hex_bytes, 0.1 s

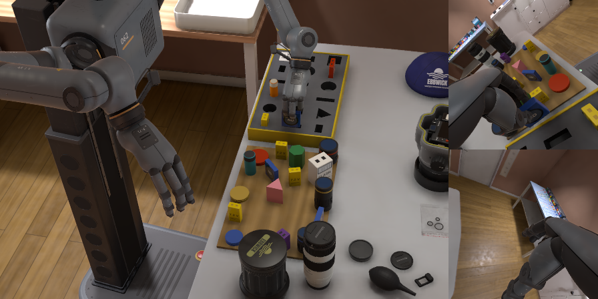R -176 917 884, -1 100 0, 64 1 -77, 96, tips 17 -13 122, 29 106 123, 6 107 125, -18 107 121. L 103 1375 1601, -1 100 0, 24 1 97, 9, tips 17 -34 123, 25 -60 124, 6 -59 125, -13 -42 56. Base. Camera 1517, -5 69 72, 100 7 0

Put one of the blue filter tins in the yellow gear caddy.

80080080080080080000080080080080080080080080080080080080081988F850800800800FFF800800800800800800800800800800800800800800800
